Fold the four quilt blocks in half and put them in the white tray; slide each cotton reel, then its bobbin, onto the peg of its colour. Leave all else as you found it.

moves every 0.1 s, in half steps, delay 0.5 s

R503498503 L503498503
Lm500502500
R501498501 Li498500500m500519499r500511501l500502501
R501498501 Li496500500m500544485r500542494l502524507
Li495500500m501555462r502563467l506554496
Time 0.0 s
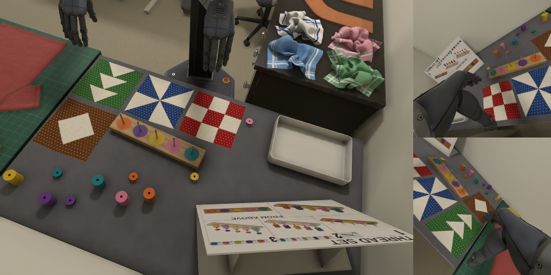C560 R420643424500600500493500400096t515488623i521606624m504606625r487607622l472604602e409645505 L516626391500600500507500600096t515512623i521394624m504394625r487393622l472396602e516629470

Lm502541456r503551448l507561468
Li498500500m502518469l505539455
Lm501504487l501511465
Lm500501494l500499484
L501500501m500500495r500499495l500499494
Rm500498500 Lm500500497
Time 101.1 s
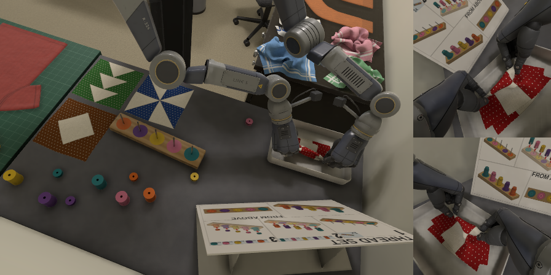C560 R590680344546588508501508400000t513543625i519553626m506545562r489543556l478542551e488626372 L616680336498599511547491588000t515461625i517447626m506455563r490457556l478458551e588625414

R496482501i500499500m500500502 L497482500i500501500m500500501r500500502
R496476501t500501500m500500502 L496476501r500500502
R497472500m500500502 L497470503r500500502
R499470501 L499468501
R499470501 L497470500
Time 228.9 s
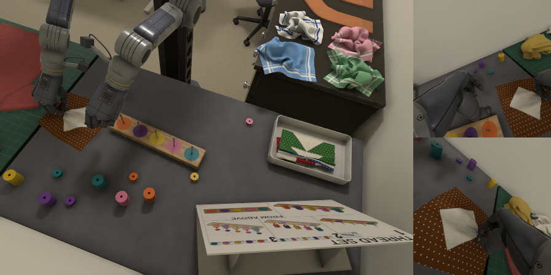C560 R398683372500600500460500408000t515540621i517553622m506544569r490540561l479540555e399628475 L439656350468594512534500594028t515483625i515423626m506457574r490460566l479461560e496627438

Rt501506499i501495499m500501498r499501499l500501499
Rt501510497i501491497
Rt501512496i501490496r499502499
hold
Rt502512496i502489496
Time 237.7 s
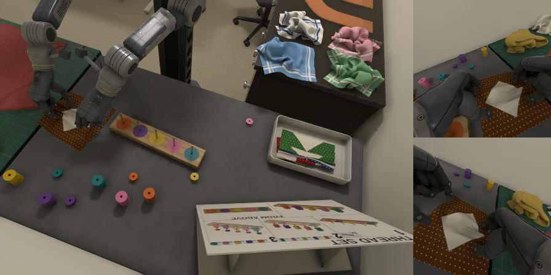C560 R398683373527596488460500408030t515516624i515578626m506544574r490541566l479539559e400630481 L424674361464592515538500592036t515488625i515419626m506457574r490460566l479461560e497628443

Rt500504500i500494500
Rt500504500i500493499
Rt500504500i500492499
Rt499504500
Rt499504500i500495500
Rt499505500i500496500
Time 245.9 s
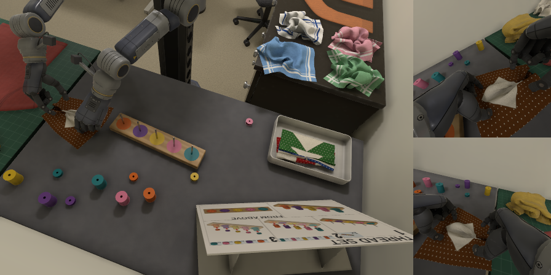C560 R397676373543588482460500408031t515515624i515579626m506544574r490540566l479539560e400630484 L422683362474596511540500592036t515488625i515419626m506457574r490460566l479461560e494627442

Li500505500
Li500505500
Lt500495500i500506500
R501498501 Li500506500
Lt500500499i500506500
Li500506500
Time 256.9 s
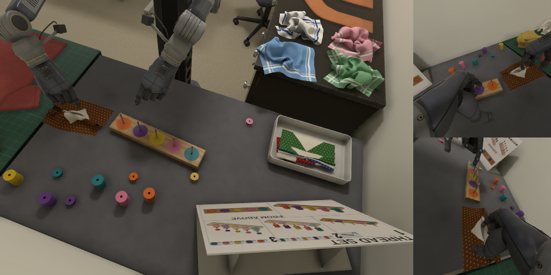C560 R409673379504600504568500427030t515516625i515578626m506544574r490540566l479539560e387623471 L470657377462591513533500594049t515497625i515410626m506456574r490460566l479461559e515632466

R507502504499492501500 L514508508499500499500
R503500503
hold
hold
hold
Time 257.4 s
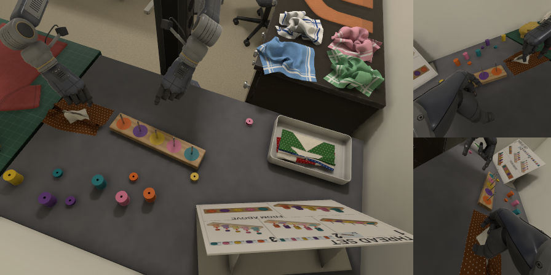C560 R414676380500600500586500449030t515516625i515578626m506544574r490540566l479539560e387621467 L482664383464592513533500594049t515497625i515410626m506456574r490460566l479461559e519631476

R500510500
R500522497
R500524497
R500522500
R501516501
R501512501
hold
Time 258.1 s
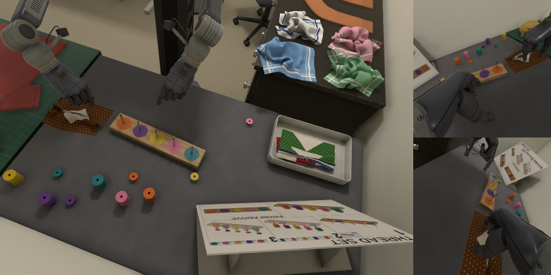C560 R415677380500600500587500451030t515516625i515578626m506544574r490540566l479539560e387621466 L483665383465593512533500594049t515497625i515410626m506456574r490460566l479461559e519631477

R500504503
hold
hold
R503504511i501500499
R506504523t501500499
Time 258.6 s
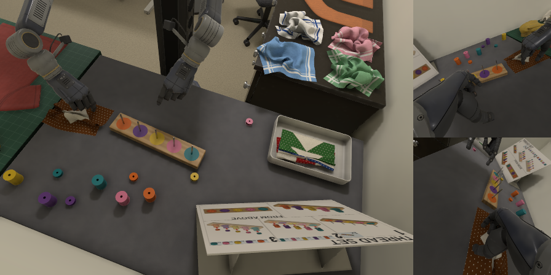C560 R415683380500600500587500451030t515516625i515578626m506544574r490540566l479539560e388621465 L483665383465593512533500594049t515497625i515410626m506456574r490460566l479461559e519631477

R510502535e500514531
R516502544
R516502547t503499500i500500501
R517502545
R517502545
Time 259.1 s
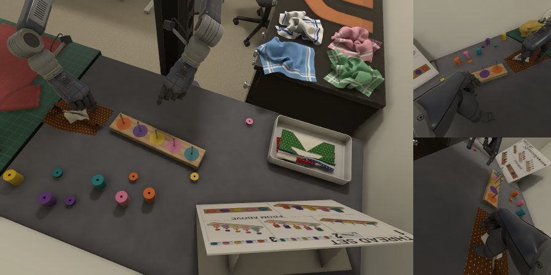C560 R415683380500600500587500450029t513517625i515578625m506544574r490540566l479539560e389621466 L483665383465593512533500594049t515497625i515410626m506456574r490460566l479461559e519631477

R519502544t499500500i500499500
R519502544
R519502544
R520502545i501499500
R520502545
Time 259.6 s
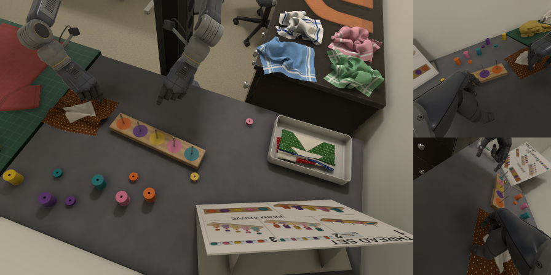C560 R419683391500600499587500450030t516516624i515579625m506544574r490540566l479539560e391626476 L483665383465593512533500594049t515497625i515410626m506456574r490460566l479461559e519631477

R520502542
R520502542
R520502542
R521502541
R523502542
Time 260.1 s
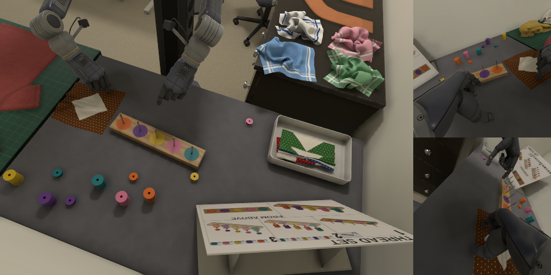C560 R423683401500600499587500450030t515516624i515578625m506544574r490540566l479539560e398630487 L483665383465593512533500594049t515497625i515410626m506456574r490460566l479461559e519631477

R523502542
R523502542
R521502541
R517502534
R513502524
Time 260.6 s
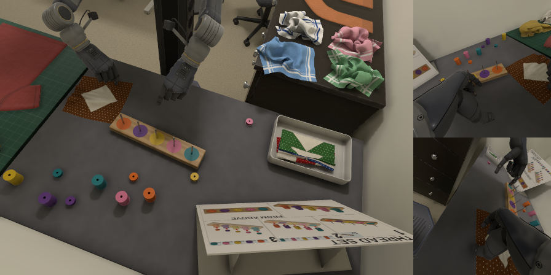C560 R429683412500600499587500450030t515516624i515577625m506544574r490540566l479539560e410632497 L483665383465593512533500594049t515497625i515410626m506456574r490460566l479461559e519631477

hold
hold
hold
R499494504501496501500i501500501
R496486501500494500500
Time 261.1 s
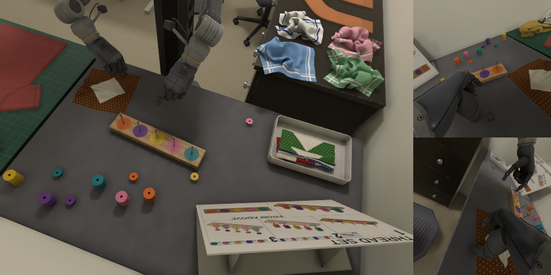C560 R434683421500600499587500450030t515516624i515577625m506544574r490540566l479539560e424631505 L483665383464593512533500594049t515497625i515410626m506456574r490460566l479461559e519631477

R490482496500490500500
R484486493500484500500i500500499
R476492493500478500500i499500499
R472496495500474500500
R469498495500474500500
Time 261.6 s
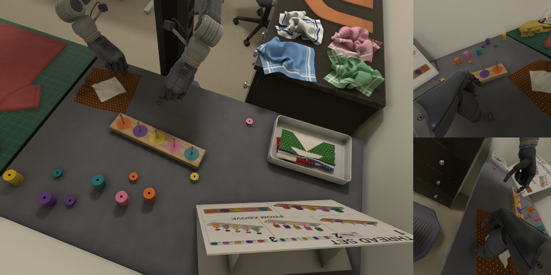C560 R434682422500600500588500452030t515516624i516577626m506544574r490540566l479539560e425631506 L483665383465593512533500594049t515497625i515410626m506456574r490460566l479461559e519631477

R469500495500474500500
R473506496500478500500
R480514497500484500500
R490516499500490500500e474496489
R497514500
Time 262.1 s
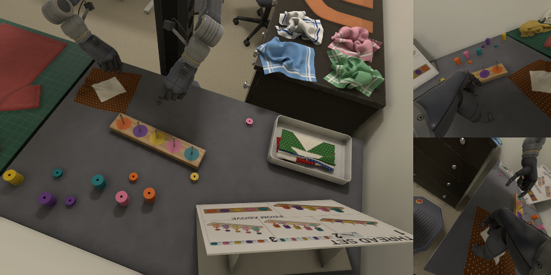C560 R428680419500600500595500469030t515516624i515577625m506544574r490540566l479539560e415632500 L483665383465593512533500594049t515497625i515410626m506456574r490460566l479461559e519631477

hold
hold
hold
Ri500501500e508502497
hold
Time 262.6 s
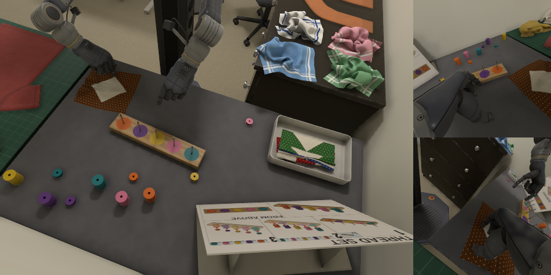C560 R423683418500600500599500484030t515516624i515577625m506544574r490540566l479539560e405632494 L483665383465593512533500594049t515497625i515410626m506456574r490460566l479461559e519631477

Re517502497
Ri500501501e523502497
Ri500501501
Re514502497
hold
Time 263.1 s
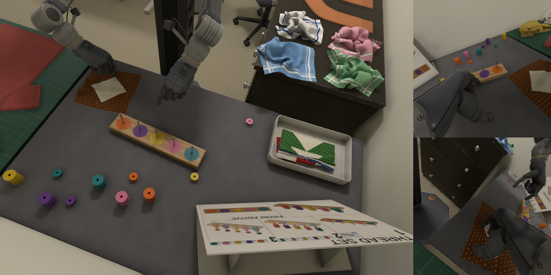C560 R423683418500600500599500484029t515516624i515577625m506544574r490540566l479539560e405632494 L483665383465593512533500594049t515497625i515410626m506456574r490460566l479461559e519631477

Ri500502500e514500497
hold
Re514500497
hold
Re511500497
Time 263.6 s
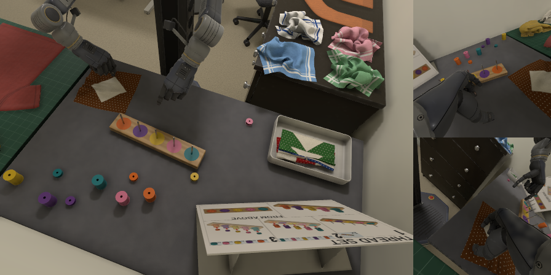C560 R423683418500600500599500484029t515516624i515577626m506544574r490540566l479539560e409632493 L483665383465593512533500594049t515497625i515410626m506456574r490460566l479461559e519631477

R500502506500502500500i500503500
R501502513500508500500
R503502523501514501500
R507502532501520501500
R510502535500524500500
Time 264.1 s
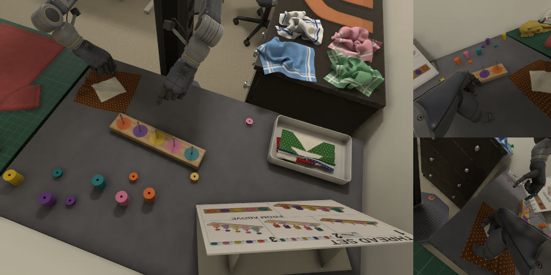C560 R423683418500600500599500484030t515516624i515577626m506544574r490540566l479539560e413632492 L483665383465593512533500594049t515497625i515410626m506456574r490460566l479461559e519631477

R509502531500526500500t500503500i501496500
R509502523501526501500t500508499i501491499m500500498r500500498l500500498
R510502513501526501500t501513498i502486498m500500497r500500497l501500497
R513502507500528500500t501510499m500500497
R520500503499528501500t500493501i500505501m500500502r500500502l500500502e499494535
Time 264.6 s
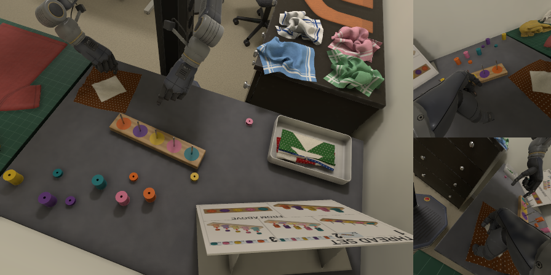C560 R424683423500600500596500472031t515516624i515580625m506544574r490540566l479539560e415632498 L483665383465593512533500594049t515497625i515410626m506456574r490460566l479461559e519630477

R525500500499526501500i499511502r500500502l500500502
R528500497500526500500t500489502i499513502r500500502
R531500494500526500500t500496501i499512501
R530502493500526500500t500499500i499510500
R527502493500528500500i499508500
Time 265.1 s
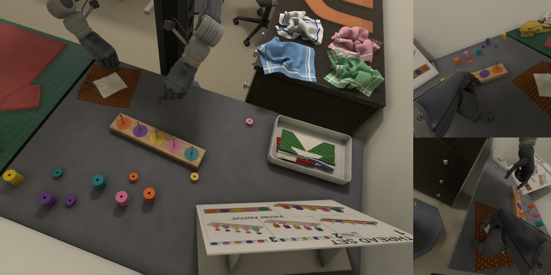C560 R427683426500600500586500449013t516527623i516567624m506544571r490540563l479539557e419631510 L483665383465593512533500594049t515497625i515410626m506456574r490460566l479461559e519631477

R527502493500528500500
R525502491500526500500
R524502493500526500500i500503500
R524502493500526500500
R523502491500526500500i500502500
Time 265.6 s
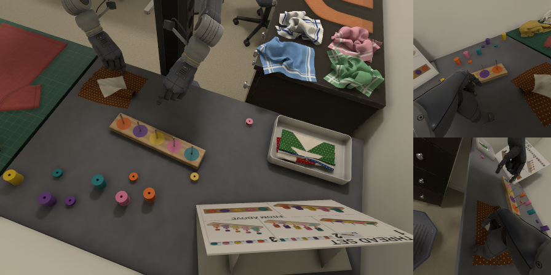C560 R434683425500600500569500428031t515516624i515580625m506544574r490540566l479539559e418629517 L483665383465593512533500594049t515497625i515410626m506456574r490460566l479461559e519631477

R521502490500528500500i500501500
R521502490500528500500
R518502490500526500500t500505500i501496500
R518502490500526500500t501511499i502490499m500500497r500500497l500501498
R516502490500528500500t501516498i502486498l501500497
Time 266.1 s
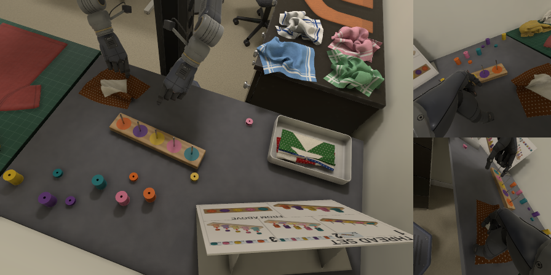C560 R440683422500600500550500413031t515516624i515580625m506544574r490540566l479539559e418628520 L483665383465593512533500594049t515497625i515410626m506456574r490460566l479461559e519631477

R514502489500528500500t501511498i501491499m500500497r500500497l501500497
R513500487500526500500t501506499i500497500m500500497r500500497l501500498
R513500487500526500500t500486502i499512502m500500502r500500502l500500502
R510500490500528500500t499486502i498515502m500500502r500500502l500500502
R508500489499528501500i498516501
